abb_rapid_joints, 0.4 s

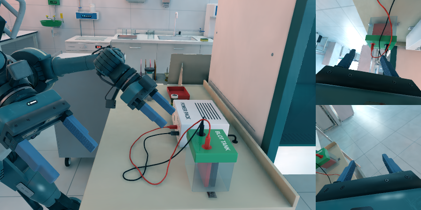R joints 119 70 -90 128 -116 90 -109, 474 -320 1107, 77 -23 -60, -29 -96 -1, 79. L joints 100 9 -82 84 -129 78 -113, 604 -54 1070, 78 -15 -61, 19 98 0, 74. Torso joints 308. Base. Camera 648 -622 1344, -11 91 -39, 99 13 4
T_ROB_R: MoveAbsJ [118.9,70.1,-89.5,127.5,-116.4,89.7,-109.2], vmax, fine, tool0;
T_ROB_R: g_MoveTo 79.4;
T_ROB_L: MoveAbsJ [100.0,9.2,-82.1,84.3,-129.0,77.9,-113.4], vmax, fine, tool0;
T_ROB_L: g_MoveTo 73.6;
Set_torso [308.0];
Set_base [0.0,0.0,0.0];

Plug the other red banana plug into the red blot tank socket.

T_ROB_L: MoveAbsJ [100.7,8.8,-82.1,88.1,-128.8,80.8,-110.2], vmax, fine, tool0;
T_ROB_L: g_MoveTo 80.1;
